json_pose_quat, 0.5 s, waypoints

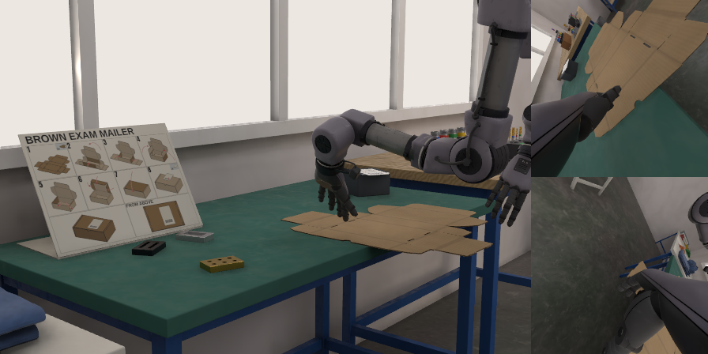R 185 -203 854, 38 -13 -92, -18 96 -21, 96, tips 15 -12 123, 26 105 124, 5 106 125, -16 106 122, -40 102 103. L 479 202 856, 32 26 -91, -15 96 22, 26, tips 57 -104 74, 30 -138 103, 5 -152 103, -20 -144 98, -44 -120 88. Base. Camera -467 1494 1221, 65 -75 -16, -76 -65 0
{"right": {"position": [0.185, -0.203, 0.854], "rotation": [0.185, -0.107, 0.973, -0.088], "gripper": 0.096, "thumb": [0.015, -0.012, 0.123], "index": [0.026, 0.105, 0.124], "middle": [0.005, 0.106, 0.125], "ring": [-0.016, 0.106, 0.122], "little": [-0.040, 0.102, 0.103]}, "left": {"position": [0.479, 0.202, 0.856], "rotation": [0.169, -0.058, 0.976, 0.122], "gripper": 0.026, "thumb": [0.057, -0.104, 0.074], "index": [0.030, -0.138, 0.103], "middle": [0.005, -0.152, 0.103], "ring": [-0.020, -0.144, 0.098], "little": [-0.044, -0.120, 0.088]}, "base": [0.000, 0.000, 0.000]}

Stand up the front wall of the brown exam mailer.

{"right": {"position": [0.185, -0.204, 0.853], "gripper": 0.034, "thumb": [0.062, 0.100, 0.077], "index": [0.030, 0.142, 0.098], "middle": [0.005, 0.149, 0.106], "ring": [-0.020, 0.142, 0.100], "little": [-0.044, 0.120, 0.087]}, "left": {"gripper": 0.028, "thumb": [0.055, -0.104, 0.074], "index": [0.031, -0.143, 0.097], "middle": [0.005, -0.153, 0.102], "little": [-0.045, -0.123, 0.085]}}
